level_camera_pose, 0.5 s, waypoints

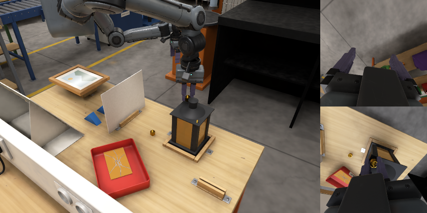R 101 510 756, 0 100 0, 100 0 -6, 19. L 93 681 1464, 0 100 0, 25 0 -97, 94. Base. Camera 684, 0 59 81, 100 1 0
R525627439500600500600500494019 L523670616500600500525500403094 B500500500

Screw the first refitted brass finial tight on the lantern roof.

R525627439500600500539500408013
